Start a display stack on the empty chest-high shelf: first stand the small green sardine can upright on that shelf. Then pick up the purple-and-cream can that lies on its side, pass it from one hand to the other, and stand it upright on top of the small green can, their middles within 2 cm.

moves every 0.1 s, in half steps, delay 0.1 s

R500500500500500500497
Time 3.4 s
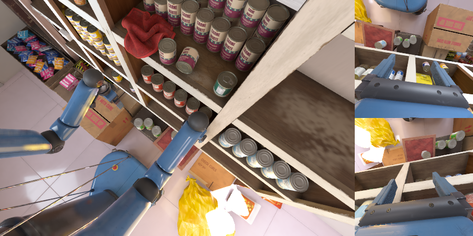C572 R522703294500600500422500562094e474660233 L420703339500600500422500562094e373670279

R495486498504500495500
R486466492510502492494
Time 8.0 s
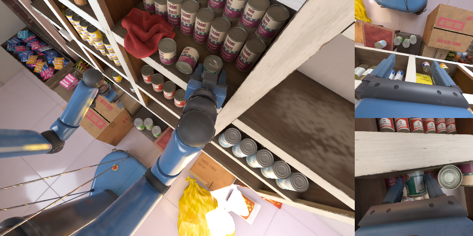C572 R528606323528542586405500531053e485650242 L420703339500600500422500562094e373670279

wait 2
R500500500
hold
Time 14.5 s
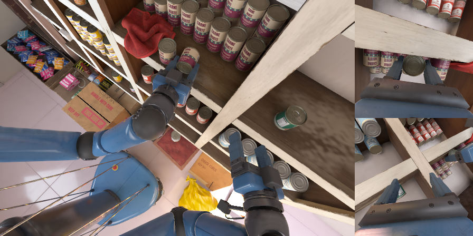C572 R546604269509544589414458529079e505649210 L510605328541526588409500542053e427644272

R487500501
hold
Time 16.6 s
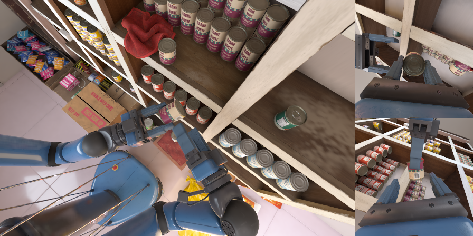C572 R507606279454517587451413492079e488660212 L497610289593479531469504595053e379670267

L500502496501504498500
hold
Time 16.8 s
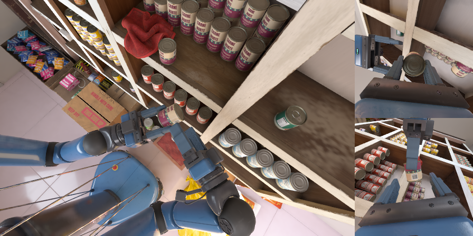C572 R505606279452516587453412490079e487661212 L497611287593477527473503596053e377670267

hold
R488504521
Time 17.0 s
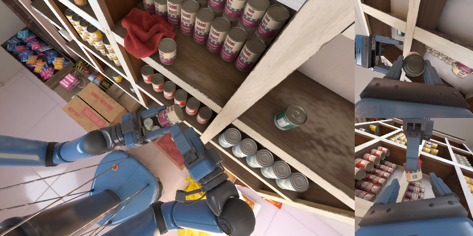C572 R505606279452516587453412490079e487661212 L497611287594477526474503596053e376670267

R477506542
R467508555
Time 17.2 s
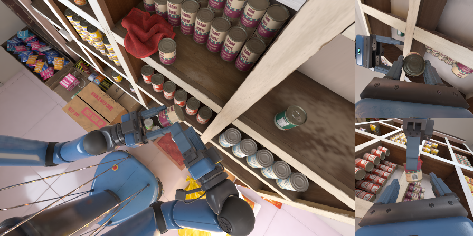C572 R504607280452516587453412490079e486661213 L497611287594477526474503596053e376670267

R465510559
R470510552
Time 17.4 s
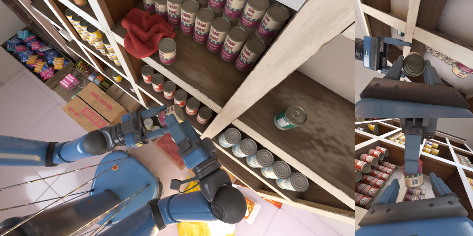C572 R501608287452516586453412490079e484662216 L497611287594477527474503596053e377670267

R478506540499500502500
R487502520
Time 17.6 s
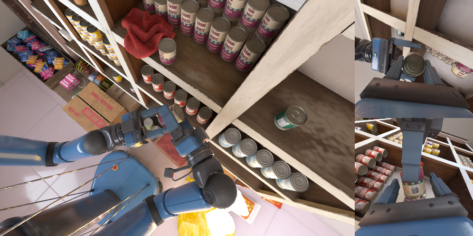C572 R497609293452516586453412490079e481662218 L497611287594477527474503596053e377670267

hold
R501500498
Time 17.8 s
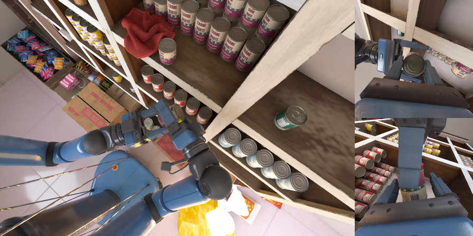C572 R495609296452516586454412490079e481662219 L497611287594477526474503596053e377670267

R501500498501500498463
hold
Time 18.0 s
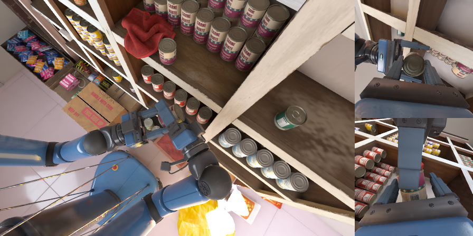C572 R496609296452516586454412490079e481662219 L497611287594477526474503596053e377670267

R500500500500500500500
hold
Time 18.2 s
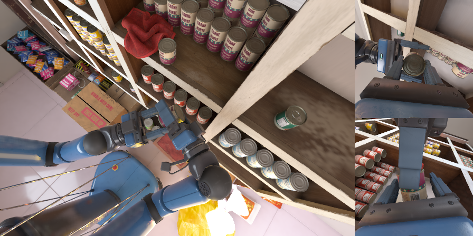C572 R496609295452516586453412490079e480662219 L497611287594477526474503596053e377670267

hold
hold
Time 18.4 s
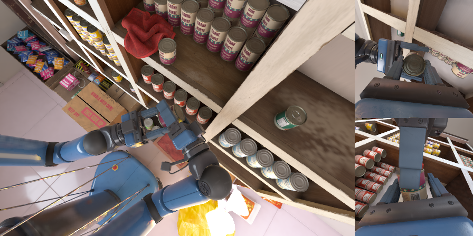C572 R496610296452516586453412490063e480662219 L497611287594477526474503596053e377670267

hold
hold
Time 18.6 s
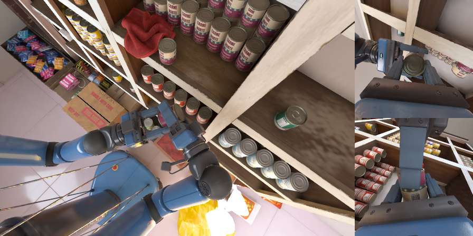C572 R496610296452516586453412490057e480662219 L497610287594477526474503596053e377670267

hold
hold
L500500500500500500515
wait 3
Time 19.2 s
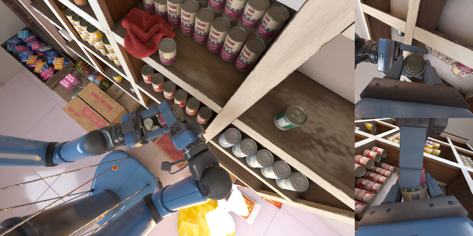C572 R496610296452516586453412490057e480662219 L497610287594477526474503596055e377670267

hold
hold
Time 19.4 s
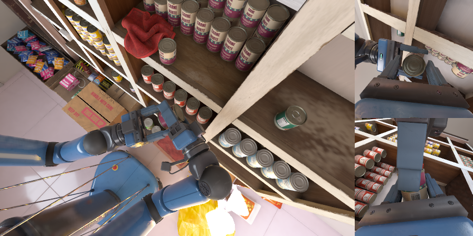C572 R496610296452516586453412490057e480662219 L497611287594477527474503596068e377670267

R511494500500502496500 L491504496
R531484505500506489500 L477510492
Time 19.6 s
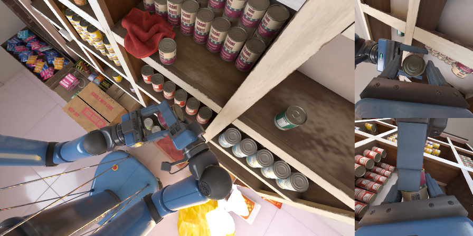C572 R496610296452516586453412490057e480662219 L497611287594477527473503596068e377670267

R554474498500510480500 L462520487
R571464484500512471500 L444532484
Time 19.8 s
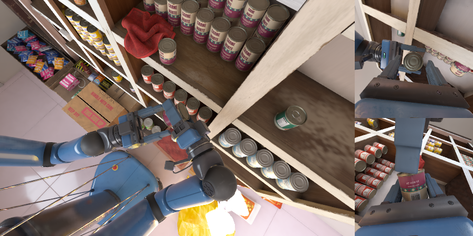C572 R501607296456518588448415491057e483661220 L493612286594477527473503596068e374671267

R579456465501514468500 L435536479
R579452452502516466500 L433536479
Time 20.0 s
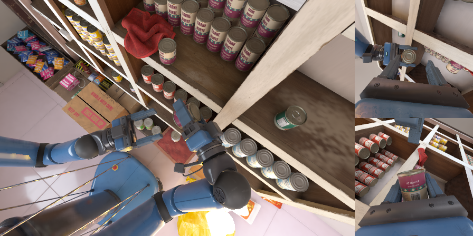C572 R509603294462523590438422494057e490657221 L487616284594477527474503596068e366671266

R577454445500518465500 L443530481
R576454442500516465500 L457522487
